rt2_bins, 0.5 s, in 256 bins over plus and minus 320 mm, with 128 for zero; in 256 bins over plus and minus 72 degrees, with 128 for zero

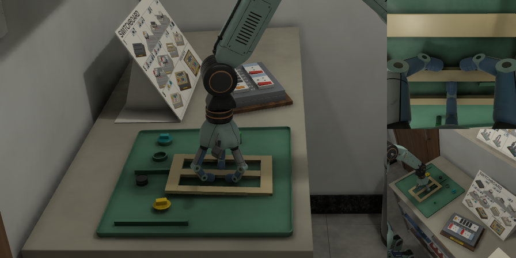R 452 71 10, 6 0 -100, 87 -49 5, 32, tips 0 -23 133, 20 11 133, -22 13 134. Base. Camera 293 1327 770, 15 -88 -45, -99 -12 -9

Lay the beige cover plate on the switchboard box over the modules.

0 128 128 129 128 128 128 228 128 128 128 126 127 127 130 127 127 128 128 128
